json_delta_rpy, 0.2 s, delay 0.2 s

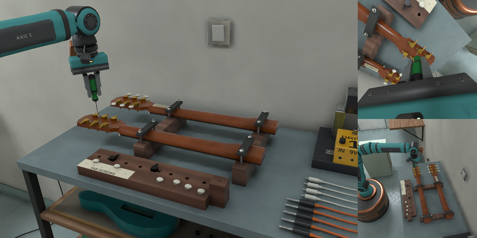R 726 -192 200, 1 -1 -100, -74 68 -1, 20. Base. Camera -72 -845 555, 83 37 -42, 39 -92 -4

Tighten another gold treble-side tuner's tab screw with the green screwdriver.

{"arm": {"position": {"x": 0.3, "y": 0.0, "z": 0.4}, "rotation": {"roll": 0.3, "pitch": 0.3, "yaw": 23.6}, "grip": 0.00}}
